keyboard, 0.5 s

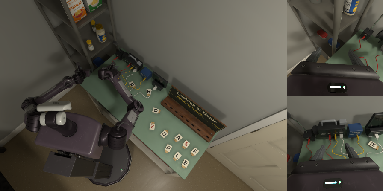R -160 1206 771, 51 63 59, 75 0 -66, 67. L -444 1230 798, 2 58 81, 100 0 -2, 90. Base. Camera 1389, 2 91 41, 100 -2 0

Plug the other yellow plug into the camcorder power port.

R> a2 r3 s3 z43 L> z20
